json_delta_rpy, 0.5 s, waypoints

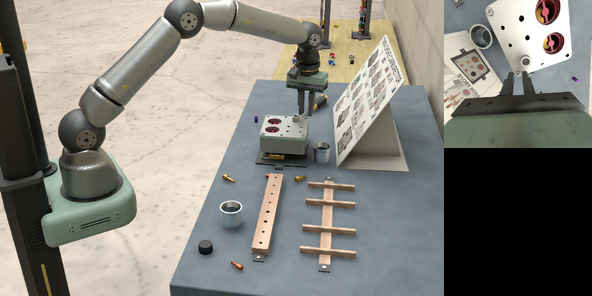R 679 -60 111, 0 0 -100, -57 82 0, 18. Base. Camera -150 -1234 746, 37 80 -47, 90 -44 -4

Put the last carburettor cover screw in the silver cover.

{"arm": {"position": {"x": 2.7, "y": 5.4, "z": 0.0}, "rotation": {"roll": -0.3, "pitch": 0.7, "yaw": 48.4}}, "base": {"forward": -0.1, "left": -0.1, "turn_left": 0.0}}
